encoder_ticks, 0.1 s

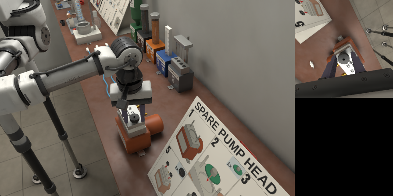R joints 98 93 -82 118 97 -95 -69, 570 -266 146, 0 1 -100, -100 1 0, 39. Torso joints 630. Base. Camera 601 -773 662, 2 75 -66, 100 -7 -5
3167,3104,1110,3394,3147,965,1261,39,630,0,0,2048

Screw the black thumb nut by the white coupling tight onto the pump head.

3163,3094,1118,3392,3142,949,928,38,628,0,0,2048
